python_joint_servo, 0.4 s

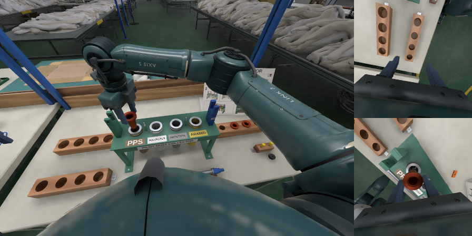R joints 91 -6 -83 74 -91 97 16, 428 112 300, 0 0 -100, 90 -44 0, 49. L joints 119 95 -103 120 -84 105 -64, 316 430 331, 1 0 -100, -100 0 -1, 70. Torso joints 430. Base. Head -10 48. Camera 107 -13 616, 66 -11 -75, -17 -99 0
right.servo_j([1.589, -0.100, -1.453, 1.291, -1.580, 1.687, 0.279])
right.gripper.move(0.049)
left.servo_j([2.075, 1.656, -1.790, 2.094, -1.467, 1.829, -1.118])
left.gripper.move(0.070)
torso.move(0.430)
base.move(0.000, 0.000, 0.000)
head.move(-0.167, 0.842)

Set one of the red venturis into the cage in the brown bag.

right.servo_j([1.550, -0.096, -1.490, 1.303, -1.617, 1.645, 0.282])
right.gripper.move(0.042)
